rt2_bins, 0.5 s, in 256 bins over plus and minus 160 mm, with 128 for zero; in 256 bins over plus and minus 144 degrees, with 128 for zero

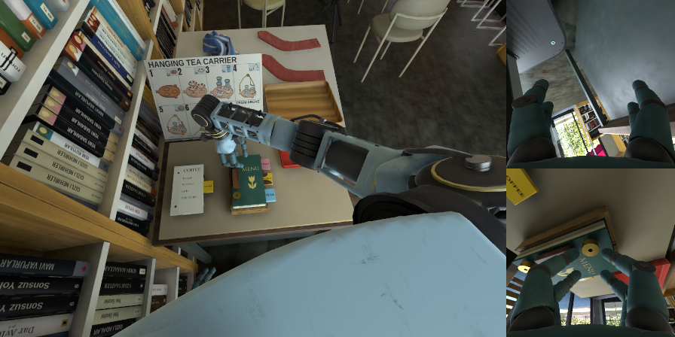R 493 -168 890, -23 -24 -94, 72 -69 0, 29, tips 19 -23 131, 19 23 131, -19 23 131, -19 -22 131. L 184 86 649, 24 -71 -66, 88 -12 46, 112, tips 19 66 131, 19 -66 131, -19 -66 131, -19 66 131. Base. Head -27 60. Camera 112 -30 1530, 44 -23 -87, -46 -89 0

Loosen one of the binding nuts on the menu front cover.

0 128 141 123 128 128 76 188 128 128 128 128 128 128 128 128 128 128 128 128 128 128 128 128 128 128 0 128 128 128 128 128 128 128 128 128 128 128 128 128 128 128 128 128
